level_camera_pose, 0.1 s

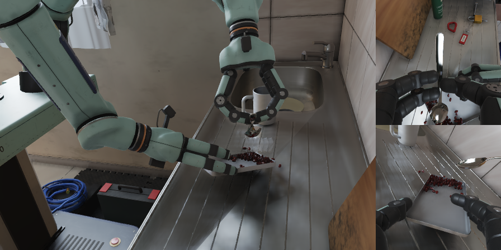R 17 414 599, 80 55 26, 50 -35 -79, 86, tips 0 -59 176, 15 31 176, -15 67 177. L 102 301 552, -1 81 -58, -100 4 6, 0, tips 0 14 159, 15 -9 160, -15 -8 160. Camera 469, -5 47 88, 99 11 0
R504604400580555526550465421086t500500500i500500500m500500500 L526575388499581442400504506000t500500500i500500500m500500500

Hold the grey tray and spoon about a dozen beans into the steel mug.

R504603400580555526550465421071t500523498m500461498 Lt500496497i500501500m500502499
